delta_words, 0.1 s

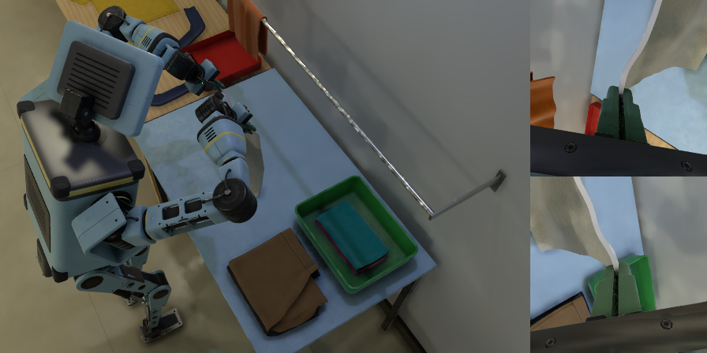R -54 1343 1061, 53 79 31, 68 -61 40, 3. L -162 1344 1245, 52 80 30, -69 60 -40, 3. Base. Camera 1730, 0 84 55, 100 1 0

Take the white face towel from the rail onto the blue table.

R right 18 down 14 away 10 tipaway 1 tipright 2 close 2 L right 18 down 15 away 10 tipaway 1 tipright 2 close 2 B500500500
